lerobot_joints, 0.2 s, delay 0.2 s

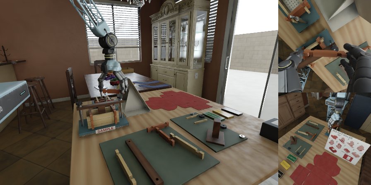R joints -31 29 -7 116 6 35 56, 585 257 220, 1 1 -100, 81 -59 0, 136, tips 0 -79 176, 30 68 178, 0 79 177, -30 69 179. Torso joints 529. Base. Camera 411 -573 439, 37 88 -29, 92 -40 -4
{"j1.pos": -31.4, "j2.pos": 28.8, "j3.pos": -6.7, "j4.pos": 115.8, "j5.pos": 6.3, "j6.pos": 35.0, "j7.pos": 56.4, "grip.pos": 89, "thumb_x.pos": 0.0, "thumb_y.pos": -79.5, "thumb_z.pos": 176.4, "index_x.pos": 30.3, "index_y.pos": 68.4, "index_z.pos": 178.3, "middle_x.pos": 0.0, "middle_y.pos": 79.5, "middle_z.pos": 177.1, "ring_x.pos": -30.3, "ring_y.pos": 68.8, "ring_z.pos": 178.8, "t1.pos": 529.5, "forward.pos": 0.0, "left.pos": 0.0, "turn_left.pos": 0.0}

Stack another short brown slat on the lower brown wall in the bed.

{"j1.pos": -38.8, "j2.pos": 30.7, "j3.pos": -3.9, "j4.pos": 111.8, "j5.pos": 4.5, "j6.pos": 36.6, "j7.pos": 58.4, "grip.pos": 79, "thumb_x.pos": 0.0, "thumb_y.pos": -74.5, "thumb_z.pos": 177.4, "index_x.pos": 30.3, "index_y.pos": 68.4, "index_z.pos": 178.3, "middle_x.pos": 0.0, "middle_y.pos": 67.5, "middle_z.pos": 180.1, "ring_x.pos": -30.3, "ring_y.pos": 69.5, "ring_z.pos": 179.0, "t1.pos": 529.5, "forward.pos": 0.1, "left.pos": 0.0, "turn_left.pos": 0.0}
